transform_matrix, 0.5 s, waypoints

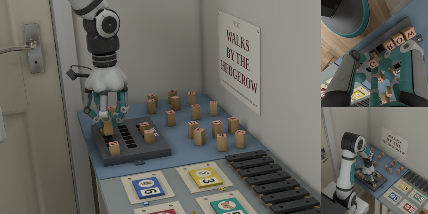R 432 100 72, -1 0 -100, 99 -13 -1, 16, tips 0 -23 147, 26 -9 108, 7 10 147, -7 10 147, -26 -8 108. Camera 107 -1126 559, 33 88 -34, 93 -37 -6
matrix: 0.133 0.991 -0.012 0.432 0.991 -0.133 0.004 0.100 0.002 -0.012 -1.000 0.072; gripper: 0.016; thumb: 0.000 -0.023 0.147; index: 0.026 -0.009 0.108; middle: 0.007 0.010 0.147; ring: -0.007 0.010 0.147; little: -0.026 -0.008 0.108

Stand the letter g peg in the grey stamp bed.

matrix: 0.133 0.991 -0.011 0.432 0.991 -0.133 0.004 0.099 0.002 -0.011 -1.000 0.046; gripper: 0.001; thumb: 0.000 -0.013 0.142; middle: 0.004 0.003 0.143; ring: -0.004 0.002 0.142; little: -0.026 -0.008 0.109
